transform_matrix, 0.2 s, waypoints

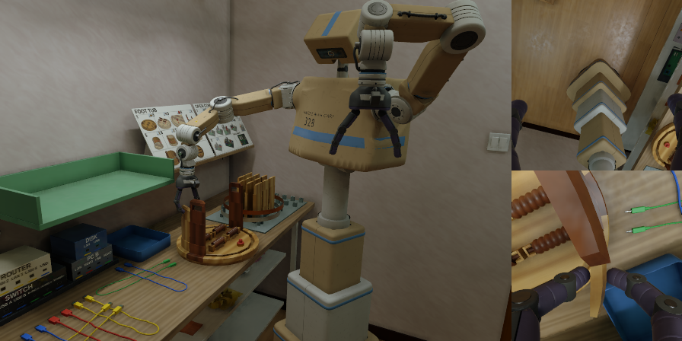R 469 -359 201, 3 0 -100, 100 6 3, 14, tips 0 -14 145, 0 16 146. L 335 402 561, 0 0 -100, 77 -64 0, 126, tips 0 75 146, 0 -74 147. Base. Camera 1030 982 716, -54 -81 -24, -84 55 2
right matrix: -0.059 0.998 0.034 0.469 0.998 0.059 0.003 -0.359 0.001 0.034 -0.999 0.201; gripper: 0.014; thumb: 0.000 -0.014 0.145; index: 0.000 0.016 0.146
left matrix: 0.643 0.766 0.001 0.335 0.766 -0.643 -0.002 0.402 -0.001 0.002 -1.000 0.561; gripper: 0.126; thumb: 0.000 0.075 0.146; index: 0.000 -0.074 0.147
base: 0.000 0.000 0.000

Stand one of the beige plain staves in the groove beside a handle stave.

right matrix: -0.059 0.998 0.034 0.469 0.998 0.059 0.003 -0.359 0.001 0.035 -0.999 0.201; gripper: 0.026; thumb: 0.000 -0.021 0.145; index: 0.000 0.021 0.146
left matrix: 0.643 0.766 0.001 0.336 0.766 -0.643 -0.001 0.401 0.000 0.002 -1.000 0.561
